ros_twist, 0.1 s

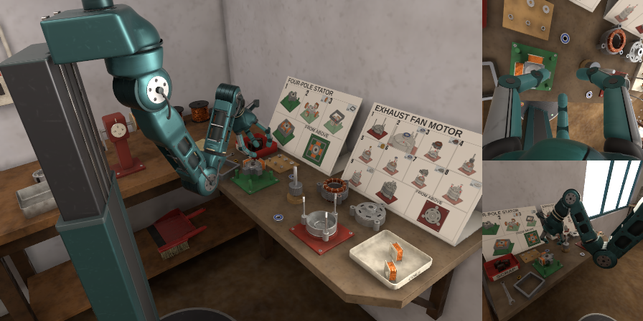R 392 242 162, 42 -8 -90, 8 -99 12, 52, tips 0 -34 153, 30 17 153, -30 17 153. Base. Camera 170 -848 732, 12 87 -49, 98 -19 -9

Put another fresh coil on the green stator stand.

twist: {linear: {x: 0.100, y: -0.238, z: 0.050}, angular: {x: 0.15, y: -0.15, z: -0.78}}
gripper: {position: 0.052}
thumb: {thumb_x: 0.000, thumb_y: 0.000, thumb_z: 0.000}
index: {index_x: 0.000, index_y: 0.000, index_z: 0.000}
middle: {middle_x: 0.000, middle_y: 0.000, middle_z: 0.000}
cmd_vel: {linear: {x: 0.000, y: 0.000}, angular: {z: 0.00}}
